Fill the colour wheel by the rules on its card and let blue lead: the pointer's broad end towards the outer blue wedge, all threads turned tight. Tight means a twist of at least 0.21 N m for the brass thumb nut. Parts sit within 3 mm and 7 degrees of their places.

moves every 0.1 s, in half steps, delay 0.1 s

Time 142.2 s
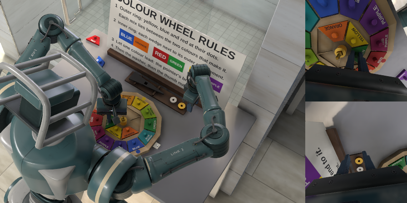C556 R554835472499600500443499418037e560768398 L475841458498600502400498499012e423760502

hold
hold
L500500500500500500500
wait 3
L500500500500500500515
hold
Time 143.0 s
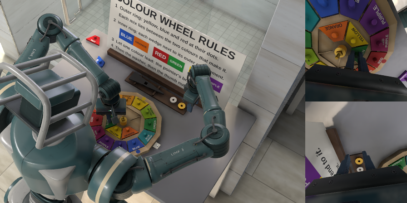C556 R554835472499600500443499418037e560768398 L475841458500600501400500499012e421760502

hold
hold
L499494502
L498476503
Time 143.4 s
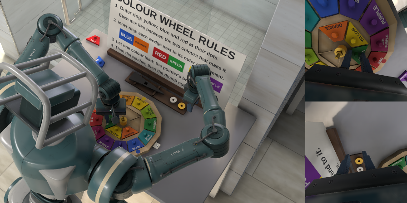C556 R554835472499600500443499418037e560768398 L475841458500600501400500499027e421760502

L486464517500494500500
L462466547500484500500
L438476572498476499500
L418484580498470499500
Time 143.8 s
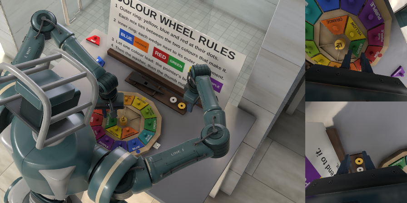C556 R554835472499600500443499418037e560768398 L471835462500600501400500494027e414757504

L408490578499468502500
L405492579501468503500e368500497
L410496582502468501500e373504486
L416498588502468501500e383516478
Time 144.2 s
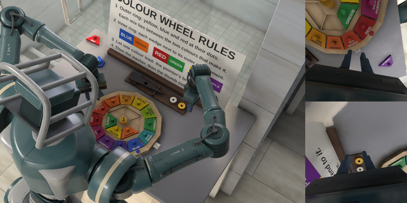C556 R554835472499600500443499418037e560768398 L453833479500600500404500471027e386757506

L421500594500468500500e392522472
L435500603500468500500e418518472
L449502610502470501500
L465504618502470501500
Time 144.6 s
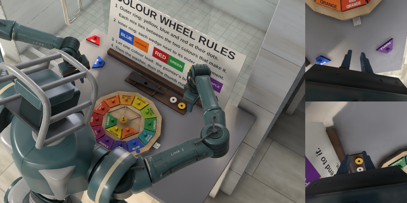C556 R554835472499600500443499418037e560768398 L436832499501600500414500449027e363761501

L480506621502472501500
L497506620502476501500
L512506623502478501500
L528508621502480501500
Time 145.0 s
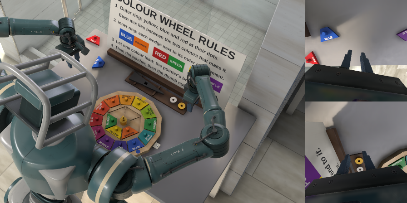C556 R554835472499600500443499418037e560768398 L432833525500600500426500433027e362763501

L537510618502482501500e587498528
L546510616503484499500
L551510608503486499500
L552512592503488499500
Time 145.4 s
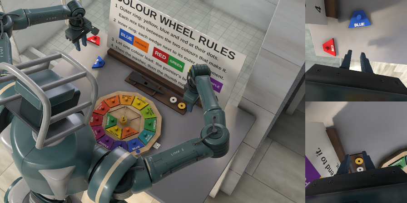C556 R554835472499600500443499418037e560768398 L438835550500600500436500423027e379764506

L549514578502490501500
L543514562
L537516546501496498500
L524512525
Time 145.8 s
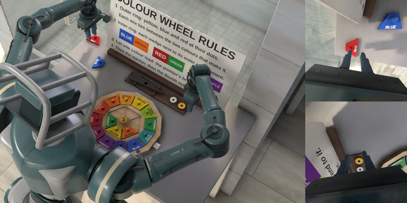C556 R554835472499600500443499418037e560768398 L447837567499600500442500419027e402771508

hold
hold
hold
hold
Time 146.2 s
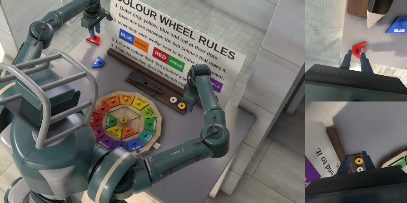C556 R554835472499600500443499418037e560768398 L450839570500600500443501418027e409775507

hold
L498520499
L497538498
L498538499
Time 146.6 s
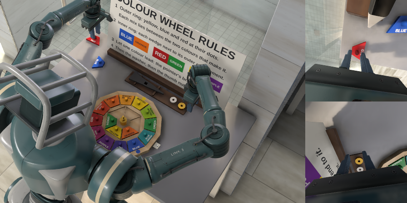C556 R554835472499600500443499418037e560768398 L450842570500600501443501418027e409775507

L500522500
L501510498
hold
L501510498500500500481
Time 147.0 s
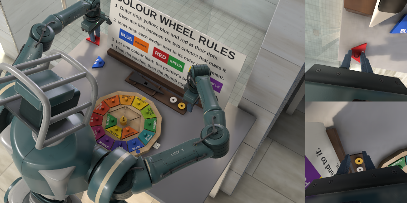C556 R554835471499600500443499418037e560768398 L450845570501600501443501418026e409778507

hold
hold
hold
hold
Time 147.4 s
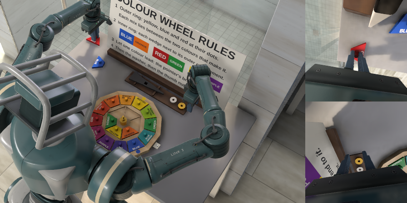C556 R554835471499600500443499418037e560768398 L449845570500600501443501418012e409778507

hold
L493492488
L485476471500500500504
L474462449
L468460431
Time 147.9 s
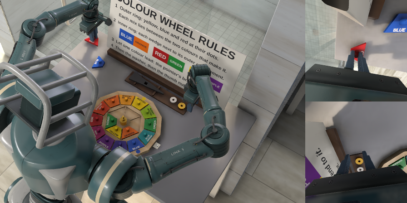C556 R554836472499600500443499418037e560768398 L447842566500600501443501418012e402774508

L466464418
L464464402
L465462386e406462476
L473460377
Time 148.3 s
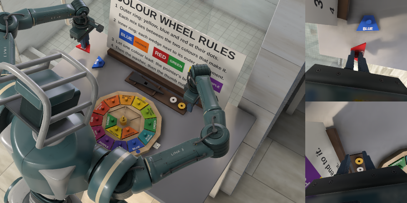C556 R554835472499600500443499418037e560768398 L440834547500600501443501418012e380765507

L485462373497504501500
L500464373497514501500
L513466375499528502500
L526472388499548502500
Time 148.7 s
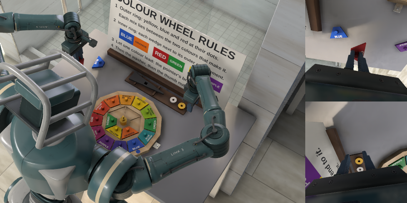C556 R554835472499600500443499418037e560768398 L437826520501600501437501422012e365760502

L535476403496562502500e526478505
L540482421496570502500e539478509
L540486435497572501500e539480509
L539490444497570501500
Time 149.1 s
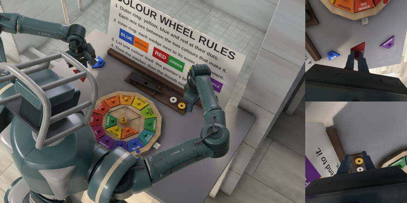C556 R554835472499600500443499418037e560768398 L444822501499600500409499458012e369756502

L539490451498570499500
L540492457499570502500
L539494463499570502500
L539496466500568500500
